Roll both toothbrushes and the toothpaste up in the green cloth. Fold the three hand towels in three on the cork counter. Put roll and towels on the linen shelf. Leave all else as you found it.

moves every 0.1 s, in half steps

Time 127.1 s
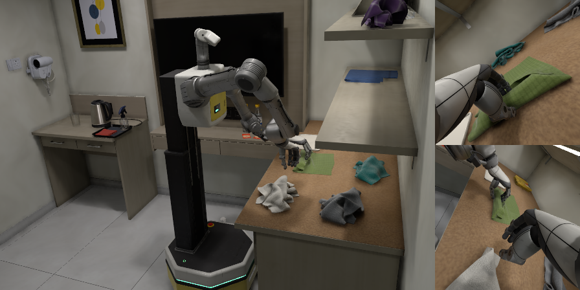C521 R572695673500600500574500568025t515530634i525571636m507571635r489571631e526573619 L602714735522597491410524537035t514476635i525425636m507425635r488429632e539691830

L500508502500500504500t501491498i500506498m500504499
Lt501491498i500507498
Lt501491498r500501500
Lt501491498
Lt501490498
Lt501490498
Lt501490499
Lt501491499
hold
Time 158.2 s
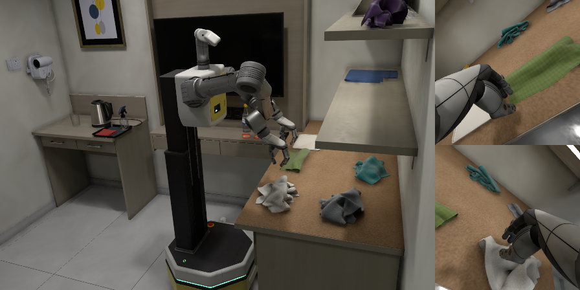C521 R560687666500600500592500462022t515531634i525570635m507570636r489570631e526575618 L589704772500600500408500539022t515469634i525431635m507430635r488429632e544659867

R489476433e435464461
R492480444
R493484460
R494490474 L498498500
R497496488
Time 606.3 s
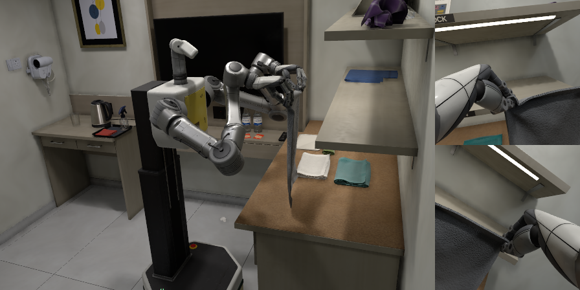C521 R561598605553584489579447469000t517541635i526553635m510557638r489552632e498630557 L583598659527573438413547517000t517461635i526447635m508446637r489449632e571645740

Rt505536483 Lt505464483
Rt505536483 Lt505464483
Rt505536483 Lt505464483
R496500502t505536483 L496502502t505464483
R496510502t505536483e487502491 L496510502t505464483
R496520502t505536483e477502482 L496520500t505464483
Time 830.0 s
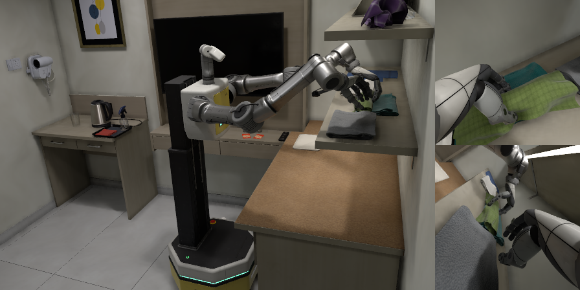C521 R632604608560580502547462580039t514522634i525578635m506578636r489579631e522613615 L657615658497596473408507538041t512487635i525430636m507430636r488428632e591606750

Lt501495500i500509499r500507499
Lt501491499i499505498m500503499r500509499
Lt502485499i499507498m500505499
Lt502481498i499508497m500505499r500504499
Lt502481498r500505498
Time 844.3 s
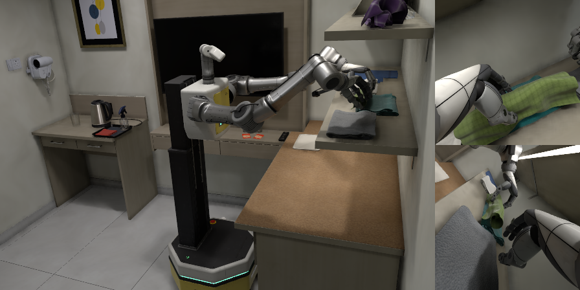C521 R632604608560580502547462580039t514522634i525578635m506578636r489579631e521613615 L653607660524590462414537535040t512488634i526432636m507431636r489431632e599615764

L487508513498502494500t502482498
L487508513498500494500t502482498
L489510511498500496500t502482498
L489510509t502482498
L489510509500500498500t502482498
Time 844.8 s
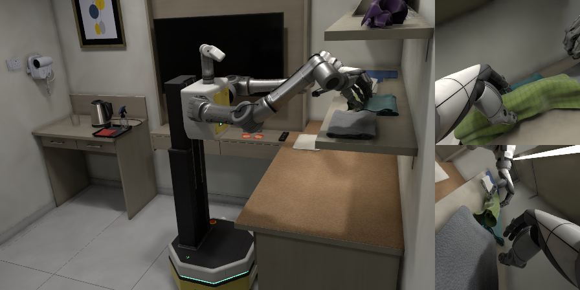C521 R632604608560580502547462580039t514522634i525578635m506578636r489579631e521613615 L651609662527588461416541534040t512488634i526432636m507431636r489431632e601619768

L487508511t502482498
L487506511t502482498
L485504509t502482498
L485504509t502482498
L483502509500500502500t502482498
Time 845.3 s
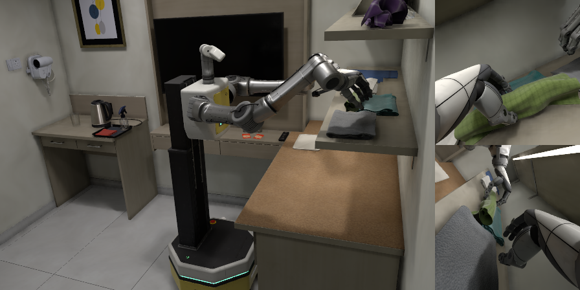C521 R632604608560580502547462580039t514522634i525578635m506578636r489579631e521613615 L648612663528588461416542534040t512488634i526432636m507431636r489431632e602622770

L483502509t502482498
L483502509500500504500t502482498
L483504509t502482498
L483502509502500504500t502482498
L483502509502500504500t502482498
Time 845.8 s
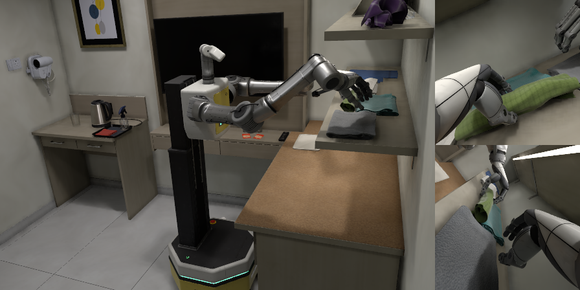C521 R632604608560580502547462580039t514522634i525578635m506579636r489579631e521613615 L644613665525589461415539534040t512488634i526432636m507431636r489431632e602623771

L481500511502500506500t502482498
L479500512503500508500t502482498
L479500512505500508500t502482498e500494498
L479500512505500510500t502482498e500492498
L479500512505500510500t502482498e500494498
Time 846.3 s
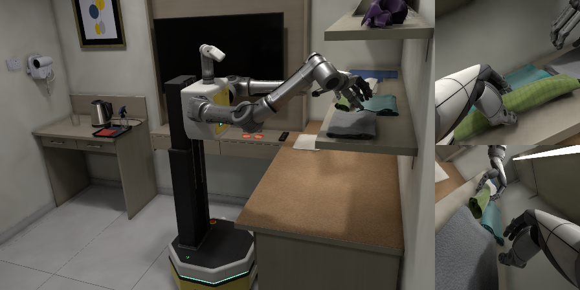C521 R632604608560580502547462580039t514522634i525578635m506578636r489579631e521613615 L639614667520591464413533536040t512488634i526432636m507431636r489431632e603622772

L481500509505500512500t502482498e500492498
L483500509505500510500t502482498
L487498509503500508500t502482498
L489500509502500506500t502482498
Lt502482498
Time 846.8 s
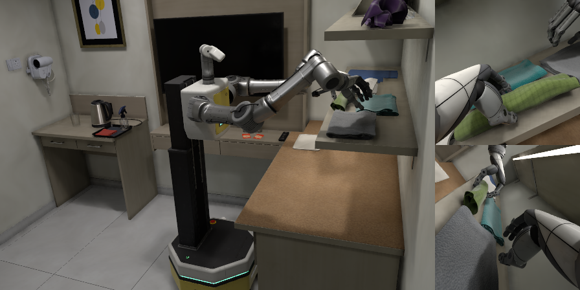C521 R632604608560580502547462580039t514522634i525578635m506578636r489579631e522613615 L635615669513594467410525536040t512488634i526432636m507431636r489431632e602621772

Lt502482498
Lt502482498
Lt502482498
Lt502482498
Lt502482498
Lt502482498
Lt502482498
L496498504500500502500t502482498
Lt502482498
L498500502500500504500t502482498
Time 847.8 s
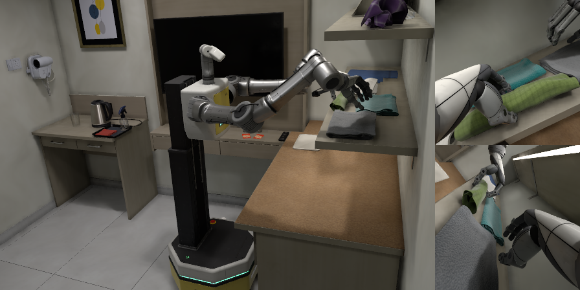C521 R632604608560580502547462580039t514522634i525578635m506578636r489579631e522613615 L634615669511594468410523537040t512488634i526432636m507431636r489431632e602621771

L500502502502500506500t502482498
L500504502503500510500t502482498
L498504504503500510500t502482498
L498504504505500510500t502482498
L500504502505500510500t502482498
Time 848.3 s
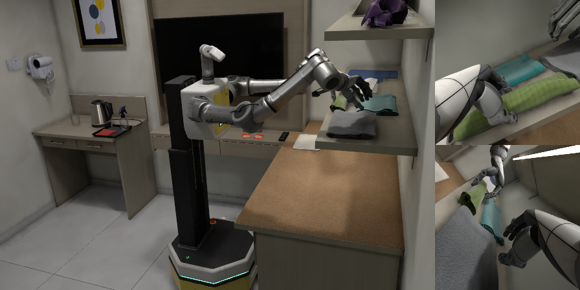C521 R632604608560580502547462580039t514522634i525578635m506578636r489579631e522613615 L634617669503596471408515537040t512488634i526432636m507431636r489431632e602620770

L500504502503500508500t502482498
L500504504502500506500t502482498
Lt502482498
Lt502482498
Lt502482498
Lt502482498
Lt502482498
Lt502482498
Lt502482498
Lt502482498
Lt502482498
Lt502482498
Lt501486499i499503499m500500499r500498500
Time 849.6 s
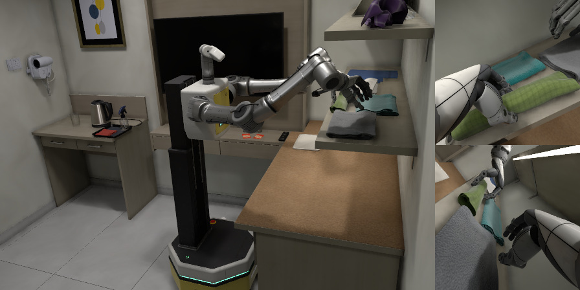C521 R632604608560580502547462580039t514522634i525578635m506578636r489579631e522613615 L635618669500596472408511538040t512488634i526432636m507431636r488431632e601619769

Lt500495500i499489500m500488500r500489500
Lt499503500i499479500m500483500r500483500
Lt499507500i499478499m500479499r500480499
L496498502i500486499m500487499r500487499
Lr500492499
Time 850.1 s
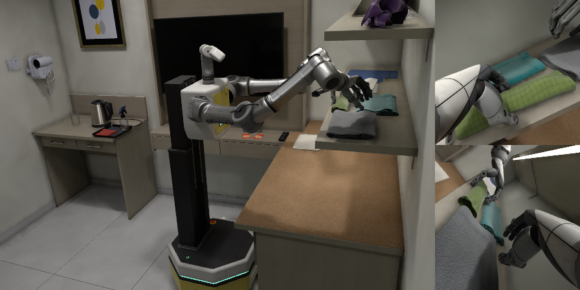C521 R632604608560580502547462580039t514522634i525578635m506578636r489579631e522613615 L634618669500596472408511538069t512492634i525406636m507407635r488408631e601619769

Lr500497500
L498498504
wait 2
L496498504
L494498504
L494496504
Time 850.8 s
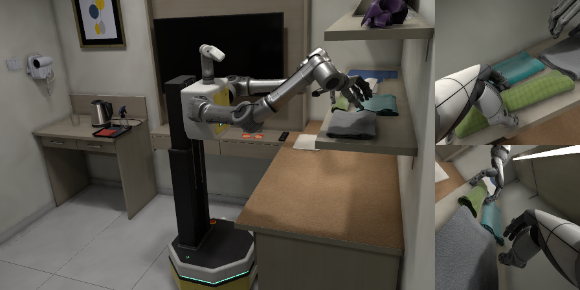C521 R632604608560580502547462580039t514522634i525578635m506578636r489579631e522613615 L634618669500596472408511537070t512492634i525406635m507407635r488405631e601619769

L494496504
L494496506
L494498506
L494498504
L494498504
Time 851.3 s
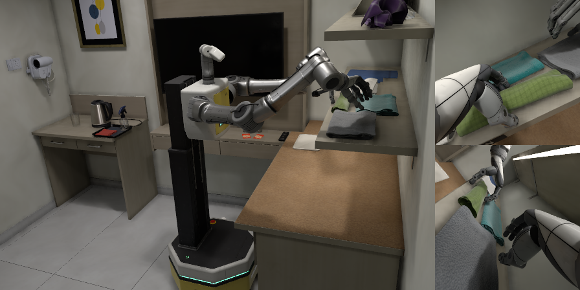C521 R632604608560580502547462580039t514522634i525578635m506578636r489579631e522613615 L633618669500596472408511537070t512492634i525406635m507407635r488405631e602619769

L494498504
L494498504
hold
L496496504
L496494504
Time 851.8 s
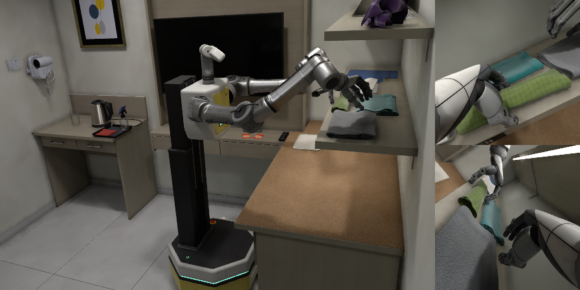C521 R632604608560580502547462580039t514522634i525578635m506578636r489579631e522613615 L632618670500596472408511538070t512492634i525406635m507407635r488405631e602620769

L496490504
L498486504
L498480504
L498478504498500498500
L498476504
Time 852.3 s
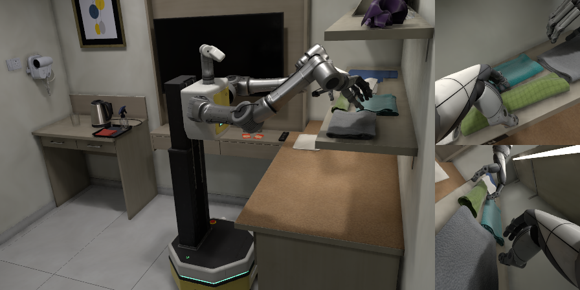C521 R632604608560580502547462580039t514522634i525578635m506578636r489579631e522613615 L632614670501596472408512537070t512492634i525406635m507407635r488405631e601617769

L496474504498500494500
L496472504499500492500
L494470506499500490500
L494470506499500488500
L494472506499498488500
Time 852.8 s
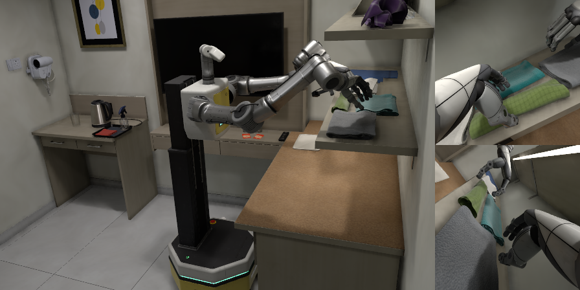C521 R632604608560580502547462580039t514522634i525578635m506578636r489579631e522613615 L632607670508595471409519537070t512492634i525406635m507407635r488405631e601614769

L494478506499498490500
L496488504500500494500
hold
hold
L498498504
Rt500499500i500502500m500502499r500501500 Lt500501500i500499500m500498500r500499500
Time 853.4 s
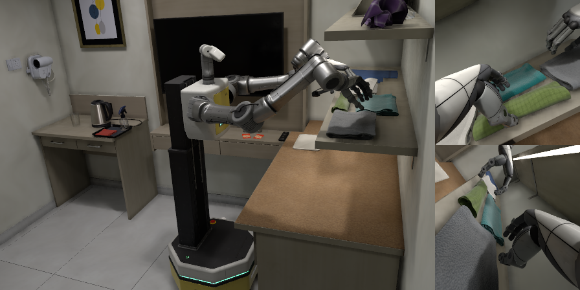C521 R632604608560580502547462580040t514522634i525578635m506579636r489579631e522613615 L632605670512595471410522537070t512492634i525406635m507406635r488405631e601613769

R490496507498502498500t499496500i500505500m500505499r500505500 L492494507500500498500t499505500i500495500m500494500r500495500
R481494509t499492500i500508500m500508500r500508500 L489492511500500496500t499508500i500492500m500491500r500492500
R463490513500504494500t498490500i500510500m500510500r500510500 L479488516499500492500t498510500i500490500m500490500r500490500
R449486518499506492500t498489500i500511500m500510500r500511500e441526464 L470484522499500488500t498510499i500493500m500490500r500490500
R435488521499508490500t498489500i500511500m500511500r500511500 L462480527499500484500t499509499i500491500m499490500r500490500
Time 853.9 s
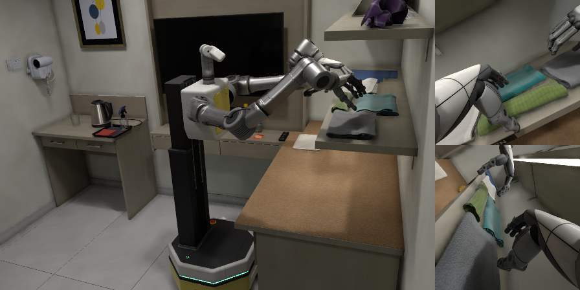C521 R624602610564577499548462579066t512510634i525592635m506592635r488593632e513617609 L628602673518594470412529537096t509505634i525394636m507392635r488392632e602613771

R430486525499508490500t498489500i500511500m500511500r500511500 L456478531499502484500t499506499e508498525
R428488525499508490500t498490500i500510500m500511500r500510500 L458482533499502484500i500496500m500497500e508498525
R430490525499506492500t498490500i500509500m500510500r500510500 L460486533499502486500e506496522
R434496523502506494500t498490499i500509500m500510500r500510500 L464492533501502488500e505502520
R437500521502504496500t499492499i499504501m500508500r500508500 L466496533501504490500
